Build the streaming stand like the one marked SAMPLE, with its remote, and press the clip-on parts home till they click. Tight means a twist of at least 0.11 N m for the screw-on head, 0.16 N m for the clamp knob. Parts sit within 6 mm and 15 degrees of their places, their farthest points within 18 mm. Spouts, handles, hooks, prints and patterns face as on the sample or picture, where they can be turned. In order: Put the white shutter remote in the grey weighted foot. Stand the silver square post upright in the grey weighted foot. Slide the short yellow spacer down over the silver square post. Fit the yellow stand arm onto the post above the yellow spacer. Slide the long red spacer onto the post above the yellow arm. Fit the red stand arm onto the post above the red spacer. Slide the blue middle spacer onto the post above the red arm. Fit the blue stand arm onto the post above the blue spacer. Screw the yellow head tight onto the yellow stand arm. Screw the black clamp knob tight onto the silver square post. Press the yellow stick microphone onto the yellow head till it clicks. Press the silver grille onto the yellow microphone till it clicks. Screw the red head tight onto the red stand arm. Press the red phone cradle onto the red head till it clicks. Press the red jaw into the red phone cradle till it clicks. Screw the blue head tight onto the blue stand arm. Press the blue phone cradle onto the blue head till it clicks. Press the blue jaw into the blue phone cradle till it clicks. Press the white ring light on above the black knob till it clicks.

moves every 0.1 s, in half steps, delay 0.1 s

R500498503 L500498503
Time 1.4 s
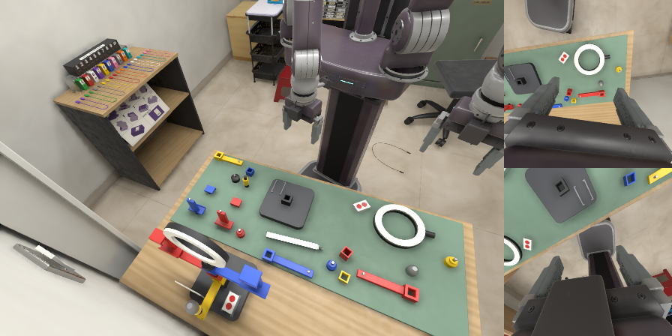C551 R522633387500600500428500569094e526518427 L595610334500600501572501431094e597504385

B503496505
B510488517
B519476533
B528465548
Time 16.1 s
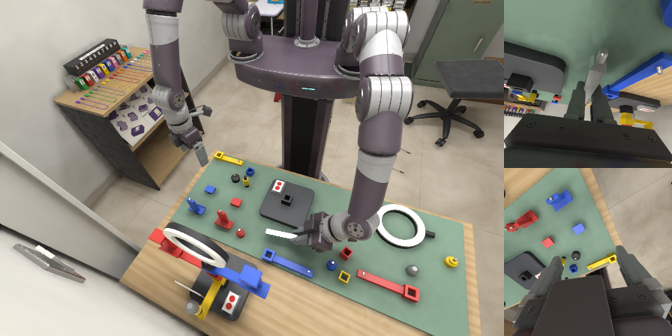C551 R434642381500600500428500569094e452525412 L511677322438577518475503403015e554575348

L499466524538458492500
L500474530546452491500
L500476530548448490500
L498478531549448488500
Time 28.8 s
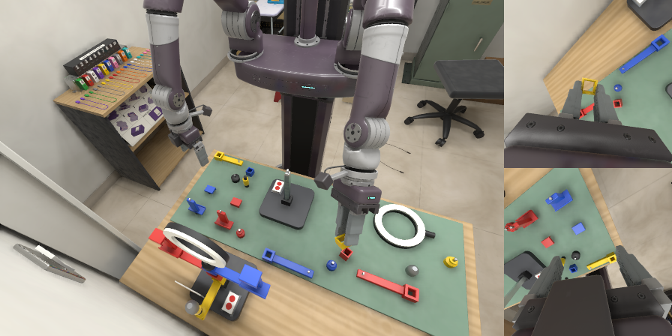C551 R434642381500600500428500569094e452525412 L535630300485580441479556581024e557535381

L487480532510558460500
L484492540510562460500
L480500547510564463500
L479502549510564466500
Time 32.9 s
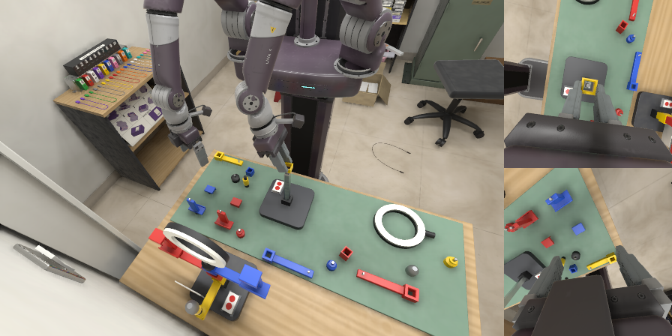C551 R434643381500600500428500569094e453525412 L508637358535593484458501409024e520523389

L501522501500500500500
L503522503
L503518503
hold
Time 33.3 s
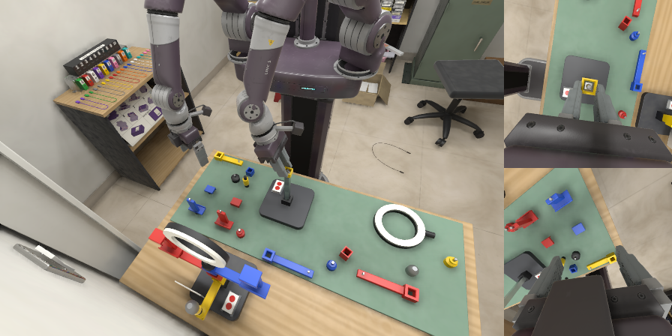C551 R434642381500600500428500569094e453526413 L508641358535593485457501410024e518528388

L501502501
hold
hold
L501520501
L501544501
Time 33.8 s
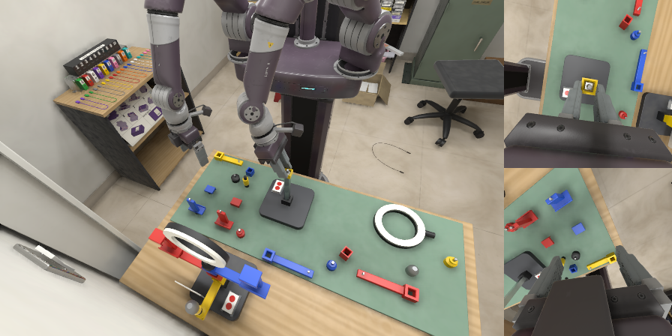C551 R434642381500600500428500569094e453526413 L508642358534593485457501410024e517528388

L501566501
L501576501
L501582501
L501582501
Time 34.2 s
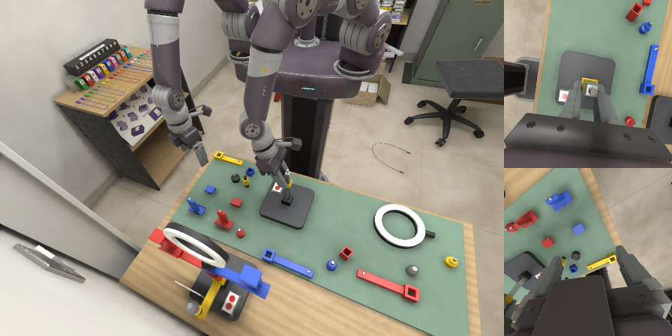C551 R434642381500600500428500569094e453526413 L508657358535592485458501409024e513538385

L503578503
L501568501
L501550501
L501532501
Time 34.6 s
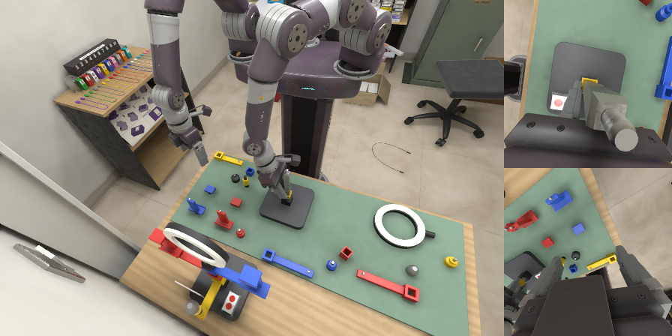C551 R434642381500600500428500569094e453526413 L508672358535592485458501409024e509552382

hold
L501502501
hold
hold
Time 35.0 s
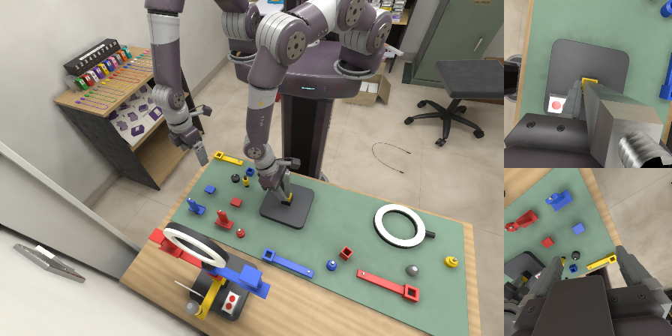C551 R434642381500600500428500569094e453526413 L508675358535592485457501410024e508555381

L501498501
hold
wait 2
R507508510500486500460 L501498501500500500512
R512518519500470500460 L501496501
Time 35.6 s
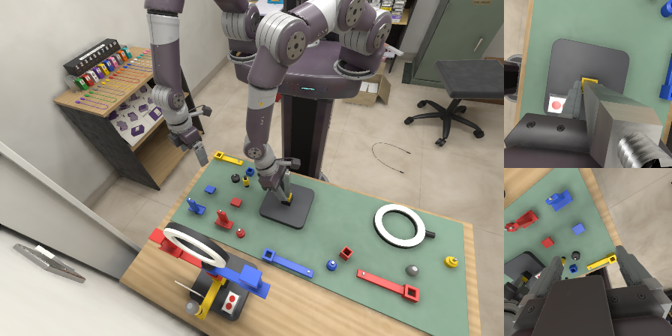C551 R434642381500600500428500569094e453526413 L508675358535593485457501410024e508555381

R519530529500450500460 L501480501
R525538537500436500479 L504460501
R530546544500426500500 L508440500
R530548547500422500500 L513424498500496500500
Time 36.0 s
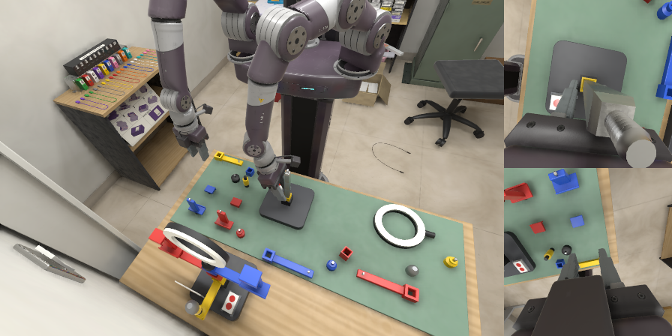C551 R437648386500600500410500543037e453528412 L508671358535593485457501410036e509552382

R528548546500420500500 L520404494500494500500
R528548546500422500500 L528390491500490500500
R530548544500422500500 L532388489501490499500
R530548547500422500500e501542499 L529398492501490499500e528454505
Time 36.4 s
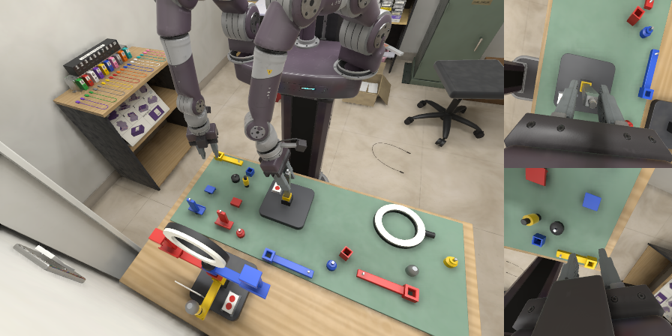C551 R443659395500600500401500488037e452534410 L511652357534593486461500408036e516535384

R528548546499420499500 L525426494501492501500
R528548546499422499500 L525450494502490504500
R528546543499426499500e515546522 L542470484502482507500e517484497
R525542540499430501500e506542503 L563484474502474510500e549478474
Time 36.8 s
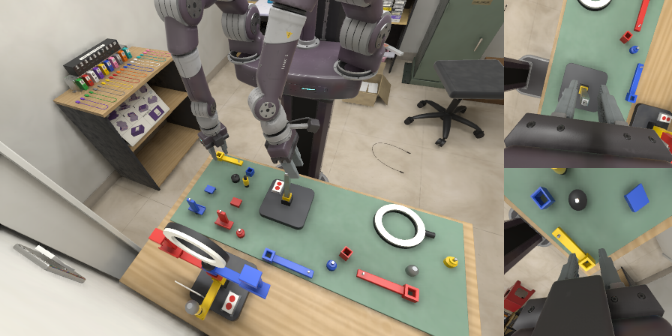C551 R449670405501600500423501436037e452543411 L516636354534594489467500406036e525523386

R521534533499444501500 L587494463502462516500e567480464
R515524522500460500500 L603498454501454520500e581484461
R510510512500480500500 L609500451499452521500e586488460
L612500451498452520500e587494463
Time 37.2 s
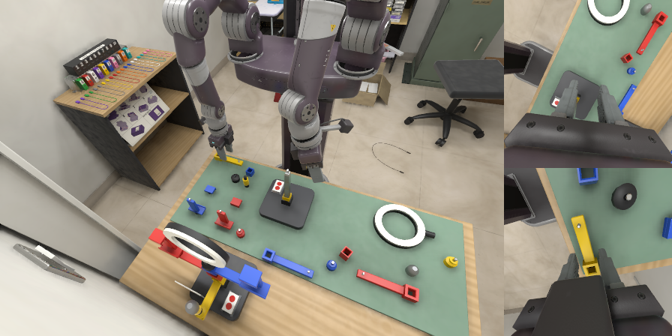C551 R453678411501600500455500411037e453551411 L532635347525597497492500400036e538519379

L612502451496452519500e587500463
R500498500500500500500 L607508450496452519500e584508463
L602520450494456519500e578518464
L592528455493462516500e572528464
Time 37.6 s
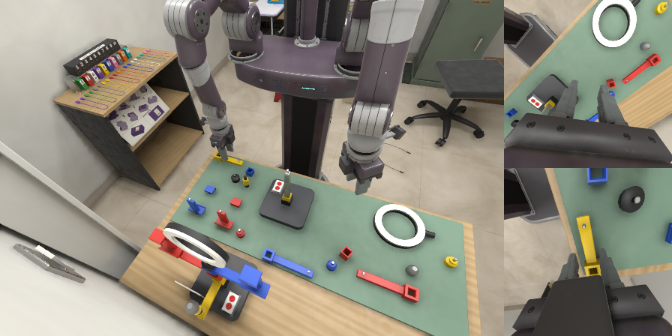C551 R453678412500600500457500410037e453551411 L554635336510599502526500403036e556518371

L568530465495472511500e556528470
L545526479496482507500e535522478
L520514491496490504500e518512490
Le507504498
